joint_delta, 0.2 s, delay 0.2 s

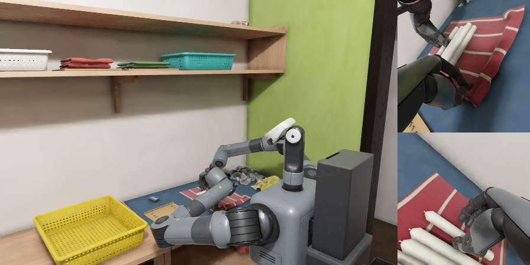R joints 103 65 -110 77 -89 44 -137, 693 -226 26, 0 0 -100, 100 -10 0, 28, tips 16 24 123, 26 69 125, 6 69 125, -15 69 121. L joints 64 33 -62 118 45 -81 55, 498 -101 24, 0 1 -100, -81 59 1, 0, tips 19 -58 117, 25 -65 123, 6 -42 122, -13 -53 121. Torso joints 466. Base. Camera -389 834 663, 72 -67 -20, -69 -73 -2

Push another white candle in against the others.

R492493501489501495497500t500500500i500500500m500500500r500500500 Lt502488493i499511496m500504497r500500500
